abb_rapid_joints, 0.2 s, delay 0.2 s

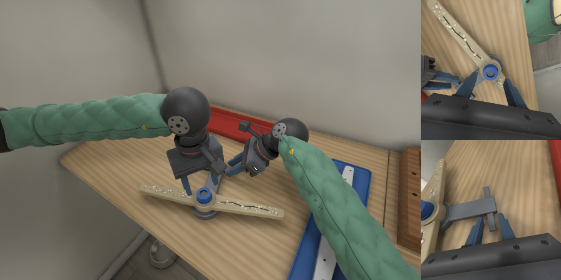R joints 37 20 -46 85 -100 78 -66, 767 52 22, -18 69 -70, 97 26 0, 32. L joints 53 35 -71 116 -119 98 -54, 626 61 101, 0 0 -100, -79 61 0, 58. Torso joints 839. Camera 388 -148 499, 63 44 -64, 50 -86 -10
T_ROB_R: MoveAbsJ [36.9,19.7,-46.2,84.5,-100.1,77.9,-65.9], vmax, fine, tool0;
T_ROB_R: g_MoveTo 32.0;
T_ROB_L: MoveAbsJ [52.5,35.4,-71.1,116.3,-119.4,98.5,-54.4], vmax, fine, tool0;
T_ROB_L: g_MoveTo 58.1;
Set_torso [839.1];

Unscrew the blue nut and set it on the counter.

T_ROB_R: MoveAbsJ [36.8,19.6,-46.3,84.2,-100.2,77.5,-66.1], vmax, fine, tool0;
T_ROB_L: MoveAbsJ [54.7,36.0,-74.4,115.9,-118.5,96.1,-72.7], vmax, fine, tool0;
T_ROB_L: g_MoveTo 51.7;
